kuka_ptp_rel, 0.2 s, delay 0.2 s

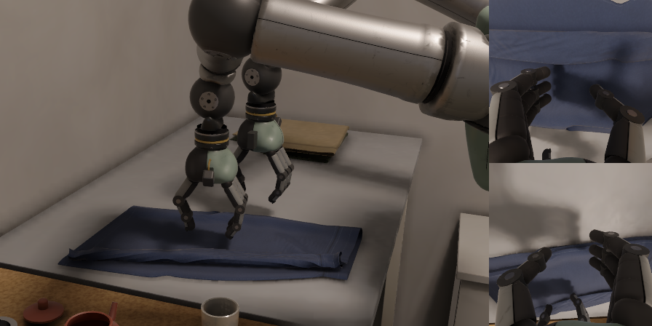R joints 116 3 -129 91 -52 26 -12, 539 -17 845, -1 -1 -100, -99 -16 1, 55, tips 0 -38 145, 23 35 146, 0 35 146, -23 36 146. L joints 105 28 -115 96 -72 11 2, 545 157 831, -1 1 -100, 91 41 0, 57, tips 0 38 145, 23 -37 146, 0 -37 147, -23 -37 146. Torso joints 641. Base. Camera -21 1071 1311, 45 -83 -32, -87 -49 3

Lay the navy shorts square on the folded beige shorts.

R: PTP_REL {A1 -0.79, A2 -0.54, A3 0.04, A4 -2.45, A5 -0.58, A6 0.54, A7 -1.99}
R: GRIP(56.5)
L: PTP_REL {A1 -1.04, A2 -0.71, A3 -0.28, A4 -0.84, A5 0.67, A6 -0.65, A7 0.09}
L: GRIP(57.0)
